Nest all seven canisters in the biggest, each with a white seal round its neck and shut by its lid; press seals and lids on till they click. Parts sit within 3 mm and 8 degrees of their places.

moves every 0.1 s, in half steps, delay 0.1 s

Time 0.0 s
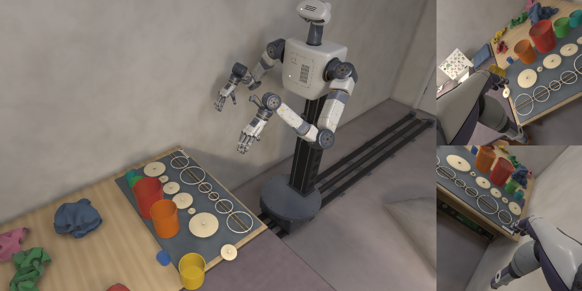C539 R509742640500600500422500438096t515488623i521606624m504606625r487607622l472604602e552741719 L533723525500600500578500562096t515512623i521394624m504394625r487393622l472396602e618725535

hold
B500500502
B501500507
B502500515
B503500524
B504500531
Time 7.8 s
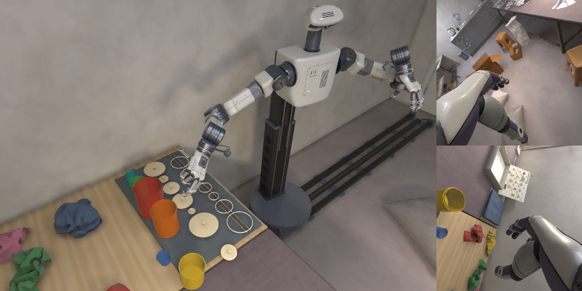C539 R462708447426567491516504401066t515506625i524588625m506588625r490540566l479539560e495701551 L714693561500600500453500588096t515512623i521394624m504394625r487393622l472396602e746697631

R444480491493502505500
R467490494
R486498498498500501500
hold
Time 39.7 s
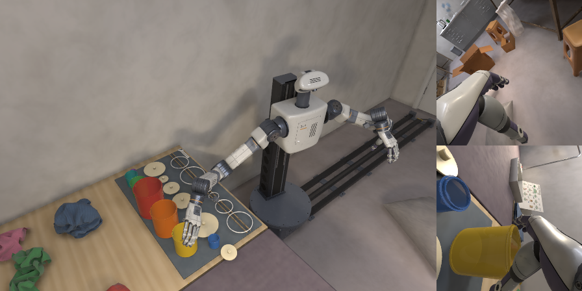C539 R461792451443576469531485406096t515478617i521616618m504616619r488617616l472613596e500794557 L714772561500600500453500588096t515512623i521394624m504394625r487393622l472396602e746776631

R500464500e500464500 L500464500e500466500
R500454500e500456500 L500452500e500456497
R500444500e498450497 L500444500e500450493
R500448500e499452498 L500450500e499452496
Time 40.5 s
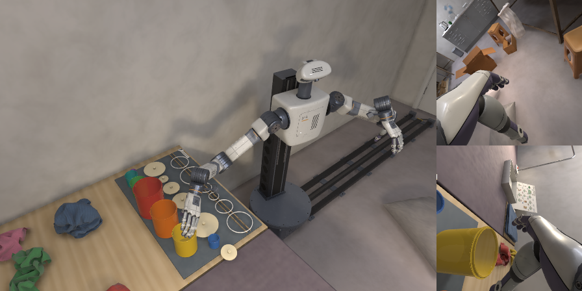C539 R461774451443576469531485406096t515478617i521616618m504616619r488617616l472613596e500777556 L714754561500600500453500588096t515512623i521394624m504394625r487393622l472396602e746758629

R500454500e500454500 L500456500e500456500
R500458500e501456502 L500456500e500456503
R500454500e500454500 L500452500e500452500
R500454500e500454500 L500452500e500452500
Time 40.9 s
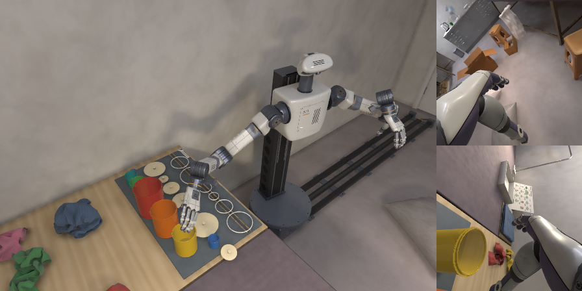C539 R461765451443576469531485406096t515478617i521616618m504616619r488617616l472613596e500767556 L714745561500600500453500588096t515512623i521394624m504394625r487393622l472396602e746748630

R500454500e498454501 L500454500e500454500
R500458500e501456502 L500460500e500458503
R500466500e502460503 L500468500e499462508
R500478500e502472503 L500478500e499472508
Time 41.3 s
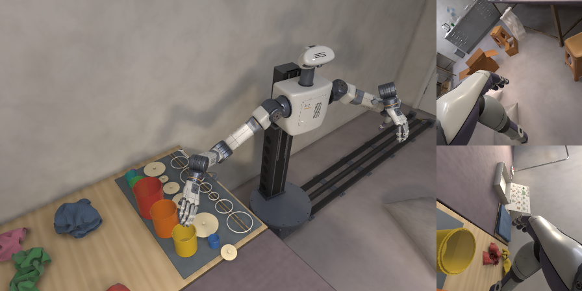C539 R461755451443576469531485406096t515478617i521616618m504616619r488617616l472613596e500758556 L714736561500600500453500588096t515512623i521394624m504394625r487393622l472396602e746740630

hold
hold
hold
hold
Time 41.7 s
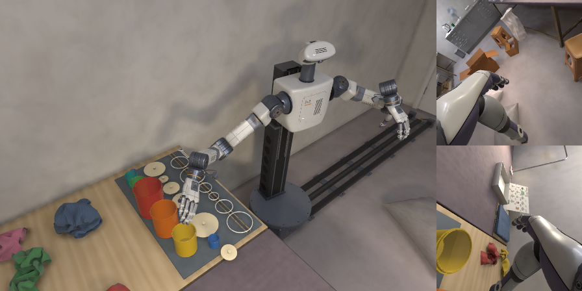C539 R461754451444576469531485406096t515478617i521616618m504616619r488617616l472613596e500757557 L714734561500600500453500588096t515512623i521394624m504394625r487393622l472396602e746738631

hold
hold
B500500493
B500500480
L500500500 B500500464
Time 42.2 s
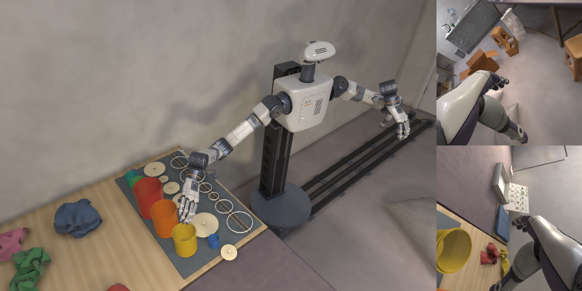C539 R459754453443576469530485406096t515478617i521616618m504616619r488617616l472613596e499757559 L713734560500600500454500589096t515512623i521394624m504394625r487393622l472396602e746738627

B500500449
B500500438
B500500430
B500500427
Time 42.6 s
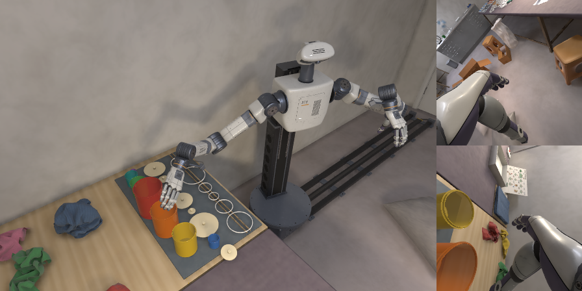C539 R433754478439576478515485402096t515478617i521616618m504616619r488617616l472613596e488757579 L701734544500600500469500595096t515512623i521394624m504394625r487393622l472396602e744738604

B500500429
B500500435
B500500445
R502498499500500500500 B500500459
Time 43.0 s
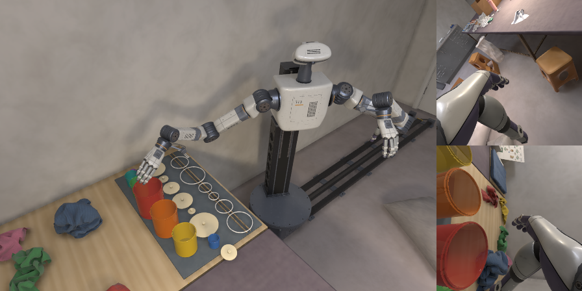C539 R406754516436576491496484401096t515478617i521616618m504616619r488617616l472613596e481757602 L682734527500600500488500599096t515512623i521394624m504394625r487393622l472396602e736738579

B500500475
B500500490
hold
hold
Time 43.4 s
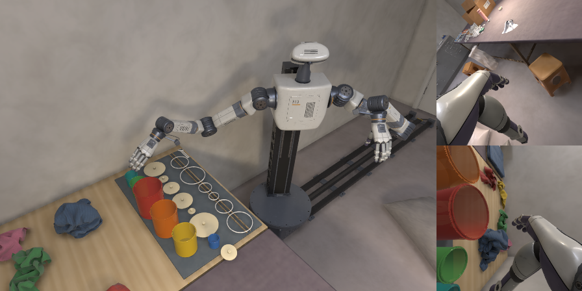C539 R400754529436577495489484402096t515478617i521616618m504616619r488617616l472613596e480757608 L676734523500600500495500600096t515512623i521394624m504394625r487393622l472396602e734738573

hold
hold
hold
Ri500499501
Rt500503502i501497503m500498502r500486503l500497502
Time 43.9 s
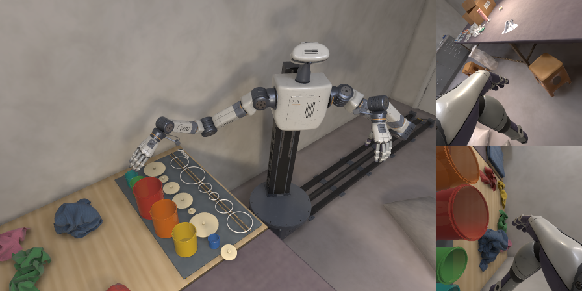C539 R400754528436576495489484402096t515478617i521616618m504616619r488617616l472613596e480757608 L676734523500600500494500600096t515512623i521394624m504394625r487393622l472396602e734738573

Rt500506504i502493505m501495504r500450498l502472511
Rt500509505i502491505m502492505r501431473l506438500
Rm502492504r502445449l507434470
Rr501477459l504460457
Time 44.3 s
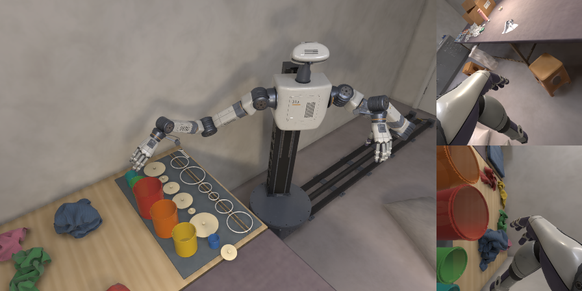C539 R400754528436576495489484402096t515485622i523608623m506610624r489552600l476562603e480757608 L676734523500600500494500600096t515512623i521394624m504394625r487393622l472396602e734738573

Rr501497480l502489469
Rr501500494l500500486
Rt500503501i500497501m500497500r501499496l500501494
R496508508499502498500t500512502i500484502m500488500
